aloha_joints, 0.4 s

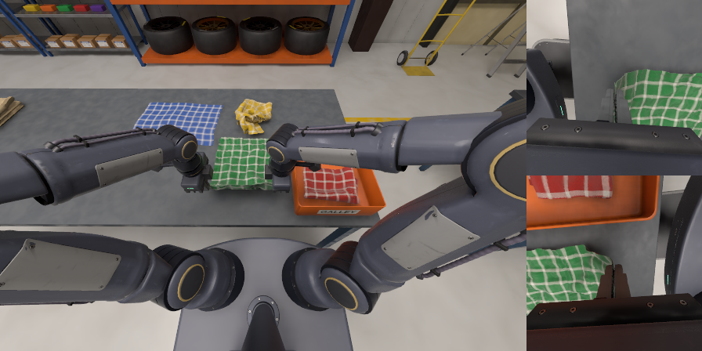R joints -37 18 2 120 -22 55 -37, 321 -49 936, 6 0 -100, -100 0 -6, 2. L joints -15 2 -1 127 -25 55 -62, 321 192 936, 6 0 -100, 100 -1 6, 2. Torso joints 453. Base. Head 0 58. Camera 40 0 1452, 53 0 -85, 0 -100 0
[-0.255, 0.030, -0.010, 2.216, -0.431, 0.967, -1.081, 0.02, -0.641, 0.306, 0.034, 2.086, -0.391, 0.962, -0.648, 0.02, 0.453, 0.000, 0.000, 0.000, -0.001, 1.011]

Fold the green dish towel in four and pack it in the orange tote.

[-0.249, 0.099, -0.009, 2.043, -0.404, 1.059, -1.138, 0.00, -0.593, 0.341, 0.028, 1.923, -0.373, 1.069, -0.749, 0.00, 0.453, 0.000, 0.000, 0.000, -0.002, 1.011]
